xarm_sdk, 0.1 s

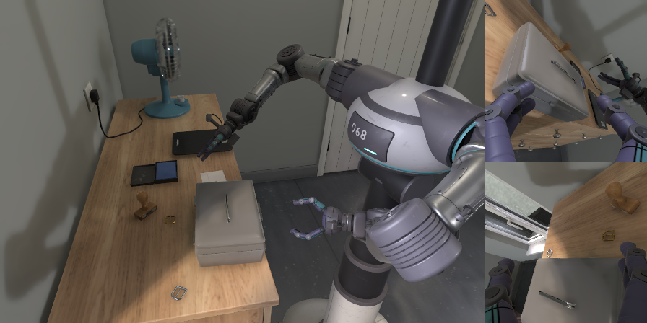R 355 -306 174, 84 37 -40, 1 -75 -67, 83, tips 0 -49 96, 8 48 97, -8 48 97. L 251 -16 145, 68 -71 -18, -33 -52 78, 50, tips 0 31 96, 8 -30 97, -8 -30 97. Camera 586 413 642, -36 -75 -55, -90 43 0
right.set_servo_cartesian([354.9, -305.7, 174.1, -120.9, -39.0, -45.8])
right.set_gripper_position(850)
right.move_thumb(0.0, -48.8, 96.1)
right.move_index(7.6, 47.9, 96.9)
right.move_middle(-7.6, 47.9, 96.9)
left.set_servo_cartesian([251.5, -15.9, 145.5, 103.1, -36.5, 36.1])
left.set_gripper_position(507)
left.move_thumb(0.0, 30.8, 96.2)
left.move_index(7.6, -30.1, 96.8)
left.move_middle(-7.6, -30.1, 96.8)

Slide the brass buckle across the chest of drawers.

right.set_servo_cartesian([369.7, -302.1, 170.5, -121.8, -35.5, -47.2])
right.move_index(7.6, 48.0, 96.9)
right.move_middle(-7.6, 48.0, 96.9)
left.set_servo_cartesian([248.8, -19.3, 139.1, 103.3, -33.9, 37.0])
left.set_gripper_position(472)
left.move_thumb(0.0, 29.8, 96.2)
left.move_index(7.6, -28.0, 96.7)
left.move_middle(-7.6, -28.0, 96.7)
